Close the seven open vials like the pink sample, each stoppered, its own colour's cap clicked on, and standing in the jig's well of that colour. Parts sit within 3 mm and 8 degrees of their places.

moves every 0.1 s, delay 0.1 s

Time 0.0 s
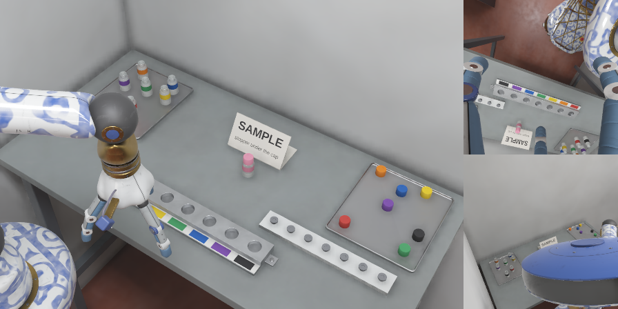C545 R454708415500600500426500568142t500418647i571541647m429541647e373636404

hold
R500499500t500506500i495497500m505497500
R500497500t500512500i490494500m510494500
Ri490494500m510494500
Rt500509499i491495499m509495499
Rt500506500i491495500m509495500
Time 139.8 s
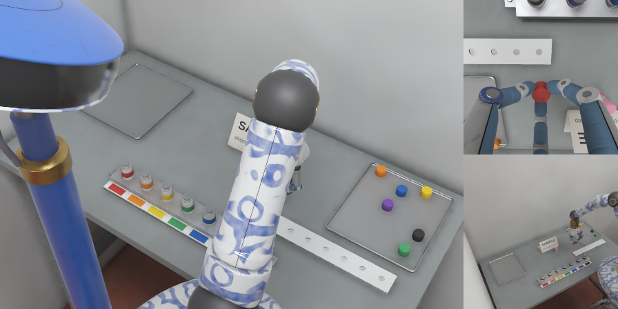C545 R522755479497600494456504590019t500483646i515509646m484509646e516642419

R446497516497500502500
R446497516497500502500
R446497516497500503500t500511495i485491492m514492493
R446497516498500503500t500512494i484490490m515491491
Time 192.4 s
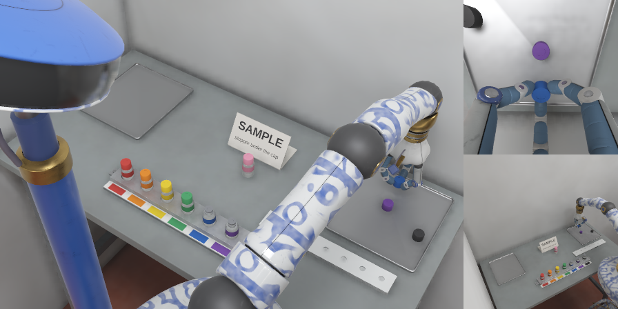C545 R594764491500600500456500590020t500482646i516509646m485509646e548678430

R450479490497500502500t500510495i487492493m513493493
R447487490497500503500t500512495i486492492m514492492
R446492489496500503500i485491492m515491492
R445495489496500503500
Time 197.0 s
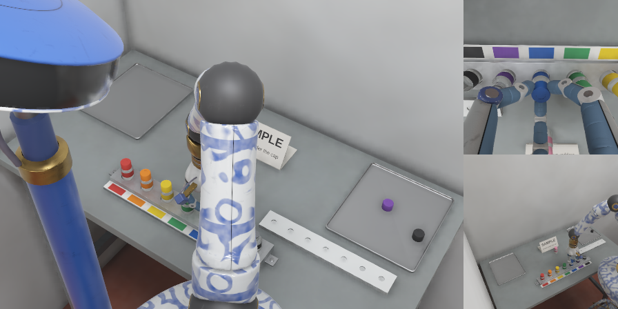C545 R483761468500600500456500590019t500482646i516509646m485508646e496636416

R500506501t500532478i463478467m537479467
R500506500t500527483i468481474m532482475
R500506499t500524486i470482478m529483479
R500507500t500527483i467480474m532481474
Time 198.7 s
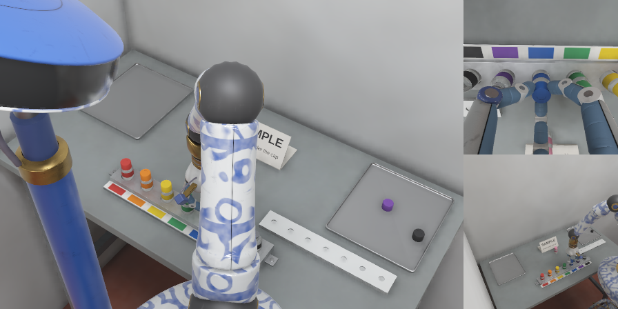C545 R483762468500600500456500590019t500483645i516509645m486509645e496637417

Rt500499499i501501499m499501499
Rt500499499i501501499m499501499
Rt500498500i502501500m499501500
Rt500494501i504502501m495503501
R500498500t500494501i504502501m495503501
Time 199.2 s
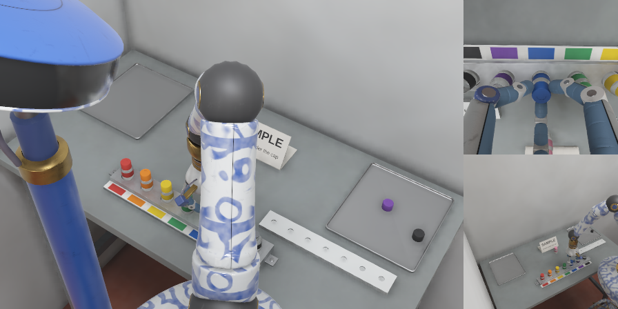C545 R483763468500600500456500590024t500481645i518511645m483510645e496637418

R502488500
R506478500m498501500
R520472501m499500500
R535474504
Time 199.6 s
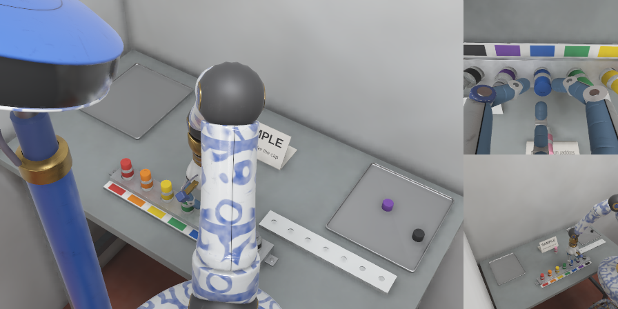C545 R484758468500600500455500590034t500475646i522513646m479513646e497635414

R546486505
R551499505
R553506506
R553508506
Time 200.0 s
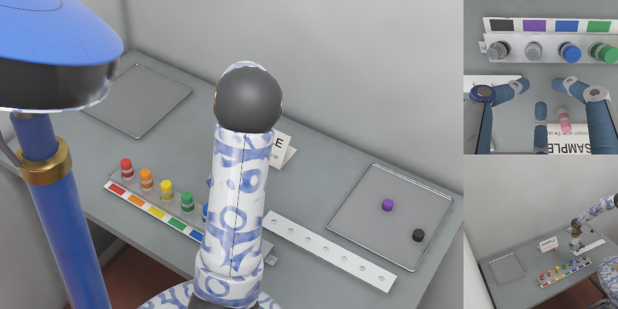C545 R499751470499600500456499590035t500475646i522513646m478513646e503634410

R554507506
R554507506
R553507505
R553508506
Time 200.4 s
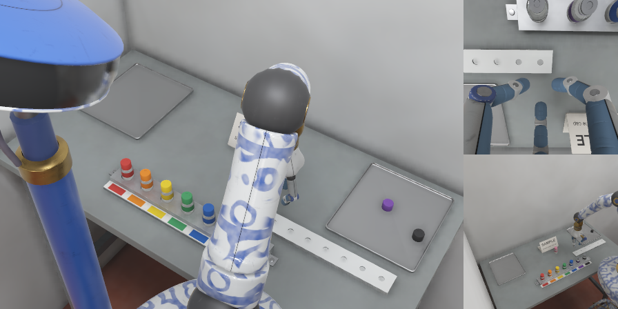C545 R526755473499600500455500590035t500475646i522513646m478513646e513638414

R553508506
R553507505
R553507506
R553508506
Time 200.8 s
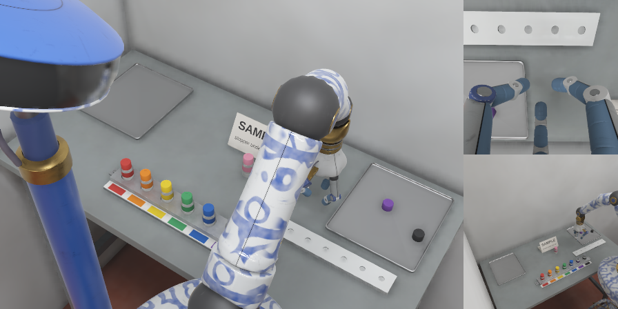C545 R546758476499600500456500590035t500475646i522513646m478513646e525644417

R553508506
R552508506
R550509505
R547510505
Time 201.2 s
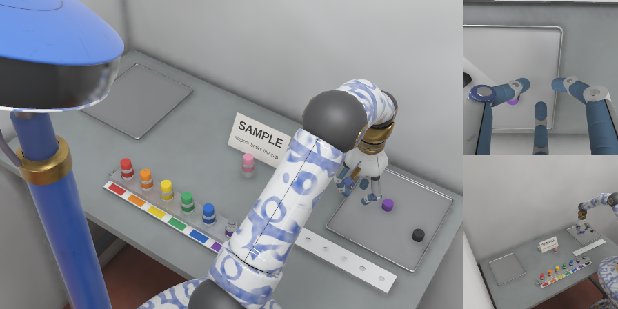C545 R569761479499600500456500590035t500475646i522513646m478513646e537654421

R537510504
R525509503
R512505502
hold
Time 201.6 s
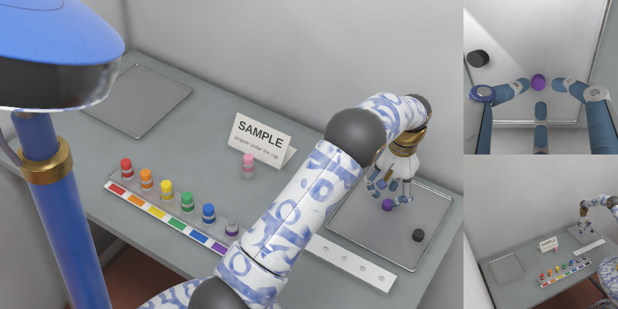C545 R588766481499600500456500590035t500475646i522513646m478513646e545665423

R500500500
hold
hold
R500508501
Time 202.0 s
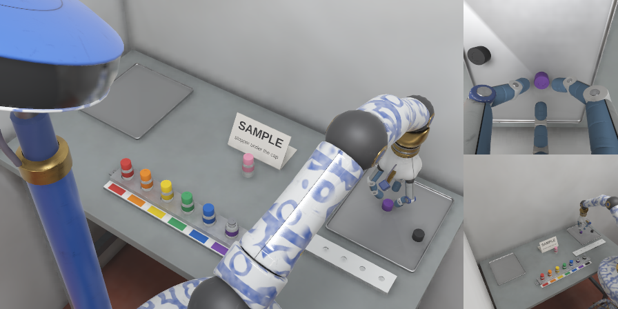C545 R589767481500600500456500590035t500475646i522513646m478513646e545665423

R499517501t500502500i499499500m501499500
R499520501t500503499i496498499m503498499
R500516500t500501500i499499500m501499500
R500509500t500503499i496498499m504498499
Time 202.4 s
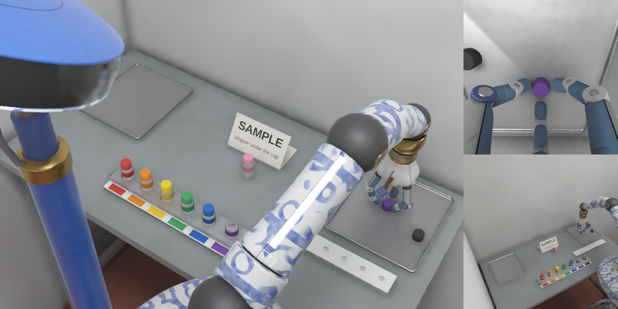C545 R588773481500600500456500590031t500477646i520512646m480512646e546668425

R500503500t500507497i491495496m509495496
Rt500501500i498499500m501499500
Rt500503499i495497498m505497498
Rt500507498i491494496m509495496
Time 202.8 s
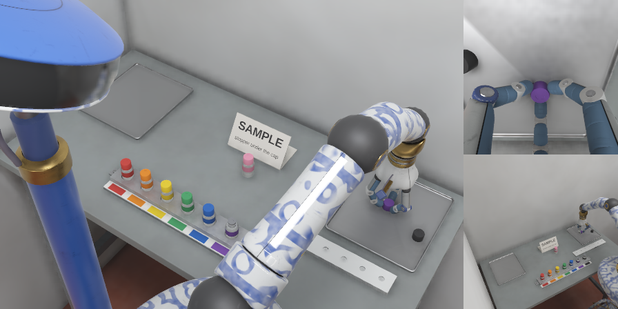C545 R588775481500600500456500590023t500480645i516510645m484509644e547669425

Rt500510496i487492494m513493494
Ri488493494
Rt500510496i488493494m512493494
hold
